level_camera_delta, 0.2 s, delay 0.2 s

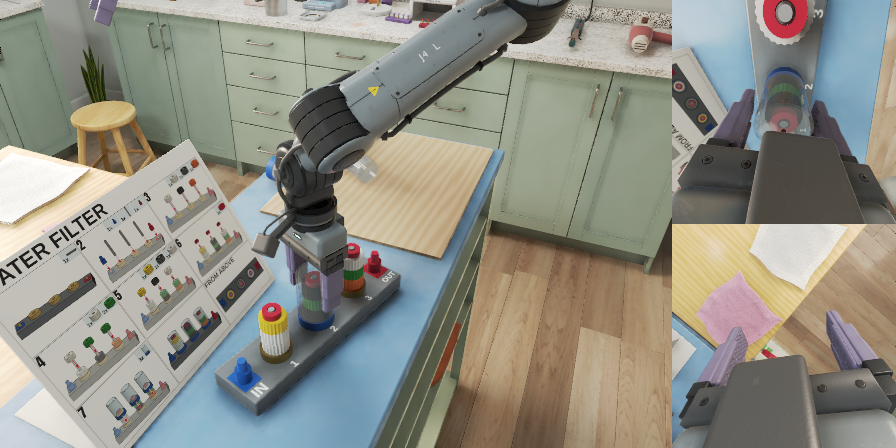R -470 286 1139, -44 88 -20, -42 0 91, 94. L -37 545 607, 0 100 0, 65 0 -76, 66. Base. Camera 638, -1 58 82, 100 1 0

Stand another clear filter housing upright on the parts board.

R500500500 L501467503501455499500 B500500500
